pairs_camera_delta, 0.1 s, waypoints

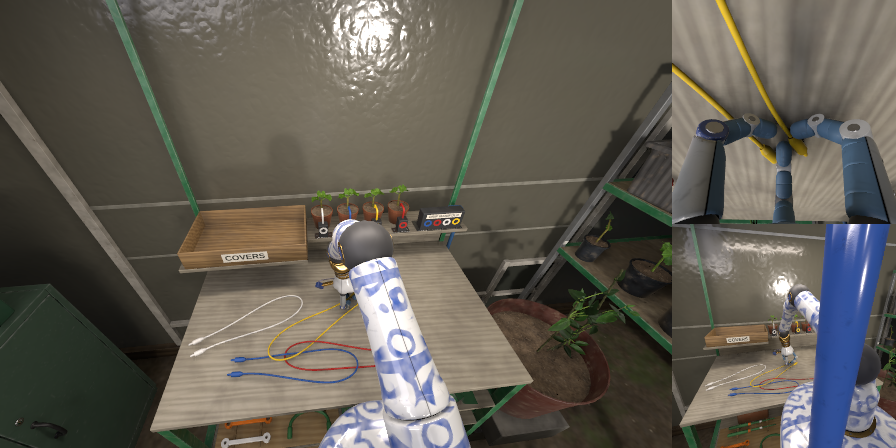R 52 272 934, 17 76 62, 37 -63 68, 18, tips 0 -17 133, 14 8 132, -15 8 133. Base. Camera 795, 0 -79 -62

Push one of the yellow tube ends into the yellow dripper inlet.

position x=+0 y=+1 z=+1 rotation rx=+0.0 ry=-0.4 rz=-0.3 grip=-5 thumb thumb_x=+0 thumb_y=+3 thumb_z=+0 index index_x=-3 index_y=-1 index_z=+0 middle middle_x=+3 middle_y=-2 middle_z=+0 | base forward=+0 left=+0 turn_left=+0.0
